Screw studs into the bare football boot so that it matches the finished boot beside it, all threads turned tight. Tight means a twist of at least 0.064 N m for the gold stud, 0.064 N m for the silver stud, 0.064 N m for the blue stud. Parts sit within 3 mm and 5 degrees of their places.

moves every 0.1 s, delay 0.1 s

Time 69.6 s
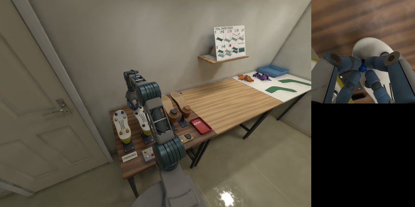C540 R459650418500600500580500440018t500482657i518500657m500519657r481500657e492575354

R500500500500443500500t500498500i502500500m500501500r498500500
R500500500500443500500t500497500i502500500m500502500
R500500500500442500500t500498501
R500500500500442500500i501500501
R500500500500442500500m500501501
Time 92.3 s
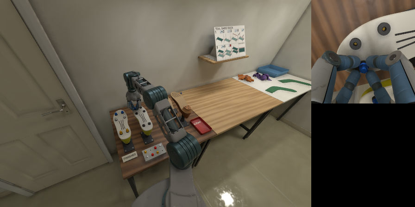C540 R459651417500600500447500415021t500480657i521500657m500520657r479500658e500583358

R500500500500443500500e503508501
R499500500501444500500t500503500i497500500m500497500r504500499
R500500500500461500500t500504500i496500500m500496500r505500499
R501500500500482500500t500504500i496500500m500496500r505500500
R500501500500494500500t500504500i496500500m500496500r499500500
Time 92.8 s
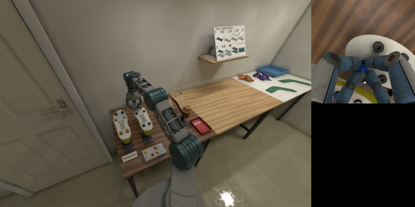C540 R459651418500600500529500404016t500483657i518500657m500518657r482500657e500585359

Rt500504500i496500500m500496500
R500500500500515500500t500501500i499500499m500498499r503500499
R500500500500536500500t500505497i491500495m500491495r512500495
R500500500500549500500t500509494i485500492m500484491r518500492
R500500500500552500500t500512493i481500489m500480488r520500489
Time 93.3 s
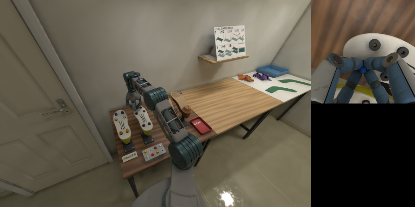C540 R459651418500600500500500400011t500486657i515500657m500516657r484500657e500585358

R500499500500552500500t500513493i479500488m500478487r521500488
R500499500500552500500t500513493i478500487m500477486r522500487
R500499500500552500500i479500487e500499500
R500499500500551500500
R500499501500551500500
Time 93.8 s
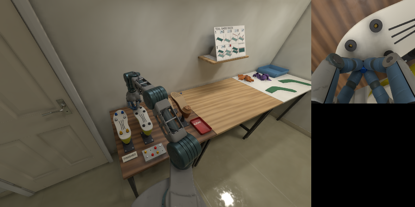C540 R459651417500600500419500441009t500487656i515500656m500515657r485500657e500583358

R500499501500552500500
R500499501500552500500
R500499501500552500500
R500499501500552500500
R500499501500552500500
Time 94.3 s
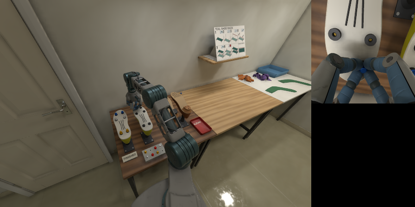C540 R459651417500600500404500529009t500487656i515500656m500515657r485500657e499581358

R500499501500552500500e499499499
R500499502500552500500
R500499502500546500500
R500499502501539500500
R501499502501531500500
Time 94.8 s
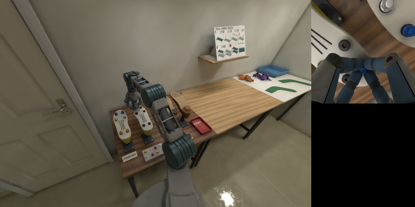C540 R459651417500600500461501592009t500487656i515500656m500515657r485500657e497579357

R501499502500525500500m501478487
R501499502500520500500m501478486
R501499501500516501500m501478487
R501499501500510501500m501478487
R501499502500504500500m501478487
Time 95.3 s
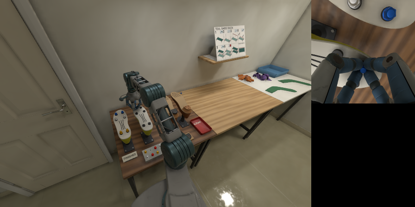C540 R459651417500600500498500600009t500486656i515500656m500515657r485500657e497578357

Rm502478487
Rm502478487
Rm502478487
R501499501501503500500m502478487
R501499501501509500500m502478487
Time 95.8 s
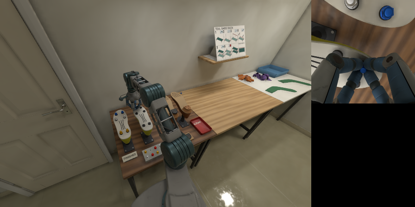C540 R459651417500600500500500600009t500486656i514500656m500515657r485500657e496578357

R501499502500513500500m502478487
R501499502500514500500m502478487
R501499501500511500500i480500488m502478486
Rm502478486
Rm502478487
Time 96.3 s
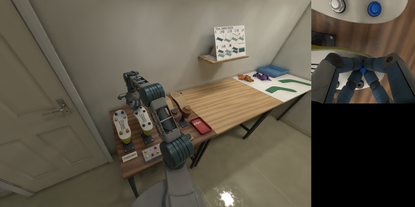C540 R459651417500600500519500598010t500485657i514500656m500515657r485500656e496578356

Ri481500489m502478487
R501499501m502478487
Rt501512494i483500491m502481489r518500490
Rt500505497i493500496m501492496r508500496
R501499501500500500500t500499500i501500500m500501500r499500500
R501499501500499500500t500497500i503500500m500503500r497500500
R500498500500498500500t500496500i504500500m500505500r495500500
R500492500500498500500t500495500i506500500m500506500r494500500
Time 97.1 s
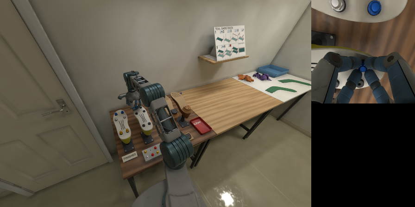C540 R459651418500600500518500598016t500482657i517500657m500517657r483500657e496578356

R500483499500497500500t500495500
R505476494503494501500
R510472487506490503500i502500501r498500501e523476478
R517478479510488504500e535468467
R522490473512488504500
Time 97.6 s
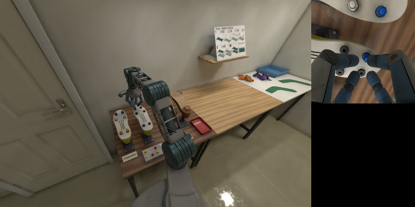C540 R461640414497600506507494600027t500476657i523500657m500522657r478500657e500572352

R523498471513488504500t500501500
R523500471514489504500
R524501471515489504500
R523501471515489503500
R523501472515490502500
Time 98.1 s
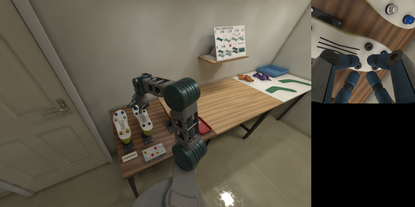C540 R473639401486594530488468594026t500477657i523500658m500522657r477500658e522557329

R523501472514490502500
R525501470514489501500
R527501467514488499500
R529501463511487496500
R532502460508487493500e548503470
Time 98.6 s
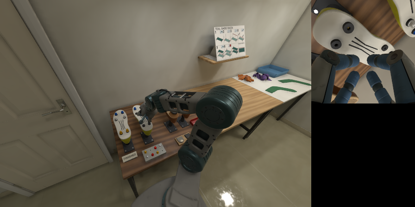C540 R485639385477583551471444578026t500477657i523500658m500522657r477500658e544553309

R535501459505486491500e547504475
R535501459502486490500e543502474
R531502463497486489500e532501475
R526504467493487488500e518500478
R521509475491487488500e506498485
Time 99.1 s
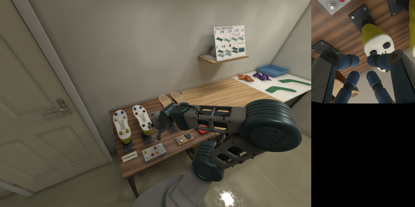C540 R502640365477584549444447564026t500477657i523500658m500522657r477500658e566555294

R517515480490488488500e496497492
R512521487489488489500e485496502
R507526492488488489500e478497512
R503530498488488490500e473498523
R500532502487489491500
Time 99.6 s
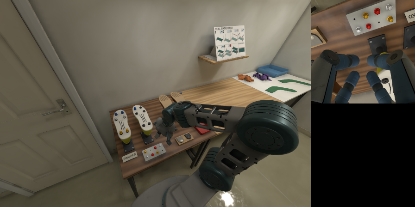C540 R510650357487595529422472556026t500477657i523500658m500522657r477500658e564554292

R498534504487489492500
R498536505487489492500
R498536506488489493500
R497536505489489494500
R498530504493491496500
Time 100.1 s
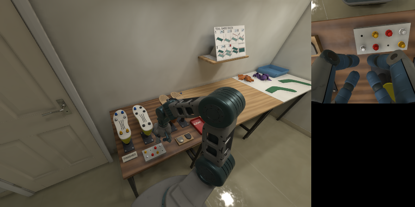C540 R509668358497600505410496543026t500477657i523500658m500522657r477500658e547556311

R499522503497493498500
R500512501500496500500
hold
hold
hold
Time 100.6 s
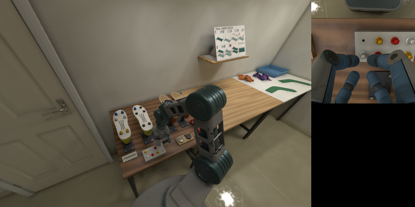C540 R509677359500600500406500535026t500477657i523500658m500522657r477500658e540559320

hold
R500508501
R500516500
R500522500
R500523500
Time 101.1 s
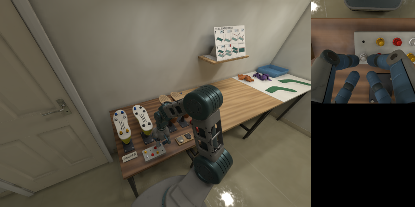C540 R509681359500600500406500535026t500477657i523500658m500522657r477500658e539560322

R500522500
R500518500e493509509
R500513500e497509505
R500508500e497506503
R500504500
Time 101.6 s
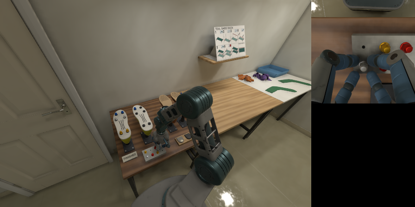C540 R509690359500600500406500535026t500477657i523500658m500522657r477500658e534565328

hold
hold
Rt500505500i494500500m500495500r506500500
Rt500503500i497500499m500498500r502500499
Rt500504498i493500497m500494497r507500497
Rt500507497i488500495m500488495r512500495
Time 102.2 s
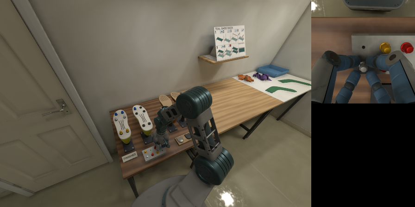C540 R509690360500600500406499535020t500481657i520500657m500520657r480500657e534565328

Rt500509496i486500493m500486493r515500493
R500497499i489500495m500489495
R500494500r510500495
R500495500
hold
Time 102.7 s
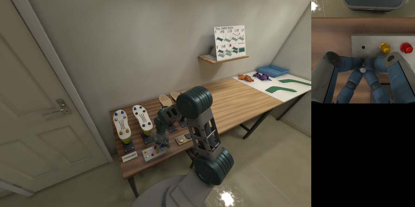C540 R509690359500600500406500535012t500484655i515500655m500515655r486500655e534565327

hold
R500491500
R500480499500499500500
R501470498504495501500
R502464496508490503500
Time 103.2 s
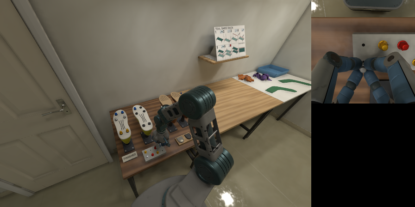C540 R509685359500600500406499534012t500484655i515500655m500515655r486500655e536563325

R502461495511488504500
R502462495513488505500
R502464496514489504500
R503466496515489504500
R502466496515490504500e531496460
